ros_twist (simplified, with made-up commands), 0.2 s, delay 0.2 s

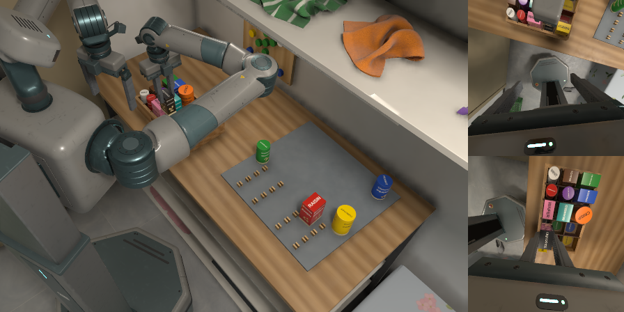R 472 -31 208, 1 0 -100, 92 -39 1, 34. L 284 11 339, 0 0 -100, 0 -100 0, 128. Base. Camera -333 -711 1177, 55 28 -79, 46 -89 0

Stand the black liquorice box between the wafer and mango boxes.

right_twist: {linear: {x: -0.001, y: 0.002, z: -0.151}, angular: {x: 0.00, y: 0.00, z: 0.00}}
right_gripper: {position: 0.030}
left_twist: {linear: {x: 0.000, y: 0.000, z: 0.000}, angular: {x: 0.00, y: 0.00, z: 0.00}}
left_gripper: {position: 0.128}
cmd_vel: {linear: {x: 0.000, y: 0.000}, angular: {z: 0.00}}
